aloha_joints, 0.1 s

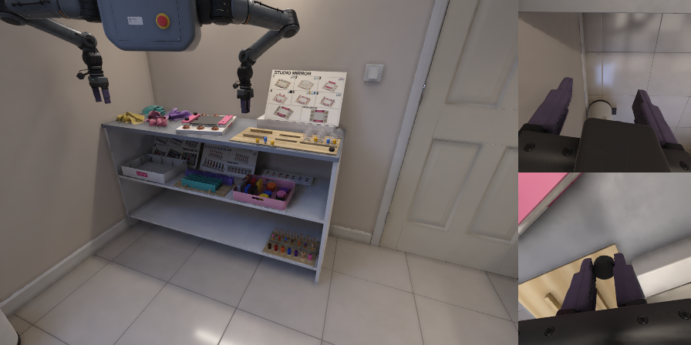R joints 83 61 -118 114 -60 -16 -95, 363 -326 928, 0 0 -100, 81 -59 0, 25. L joints 88 89 -112 121 -69 -12 87, 301 450 991, 0 0 -100, -53 -85 0, 76. Torso joints 711. Base. Camera -1108 -375 1239, 90 -2 -44, -2 -100 1
[1.544, 1.558, -1.959, 2.108, -1.209, -0.211, 1.521, 0.81, 1.454, 1.068, -2.053, 1.982, -1.047, -0.275, -1.658, 0.26, 0.711, 0.000, 0.000, 0.000]

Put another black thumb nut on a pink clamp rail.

[1.544, 1.559, -1.959, 2.108, -1.209, -0.210, 1.519, 0.81, 1.456, 0.913, -2.025, 1.885, -1.070, -0.228, -1.744, 0.00, 0.711, 0.000, 0.000, 0.000]
